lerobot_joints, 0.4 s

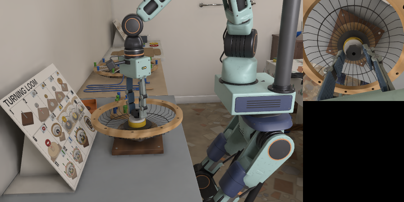R joints -61 28 -45 114 26 49 142, 427 177 126, 0 0 -100, 64 -77 0, 50. Torso joints 334. Base. Camera 384 1102 487, -1 -94 -34, -100 2 -3
{"j1.pos": -61.1, "j2.pos": 28.2, "j3.pos": -45.1, "j4.pos": 113.8, "j5.pos": 26.3, "j6.pos": 48.6, "j7.pos": 142.0, "grip.pos": 36, "t1.pos": 334.3, "forward.pos": 0.0, "left.pos": 0.0, "turn_left.pos": 0.0}

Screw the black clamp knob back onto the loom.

{"j1.pos": -51.5, "j2.pos": 24.7, "j3.pos": -32.7, "j4.pos": 113.9, "j5.pos": 17.9, "j6.pos": 46.2, "j7.pos": 98.5, "grip.pos": 36, "t1.pos": 334.3, "forward.pos": -0.1, "left.pos": 0.0, "turn_left.pos": 0.0}
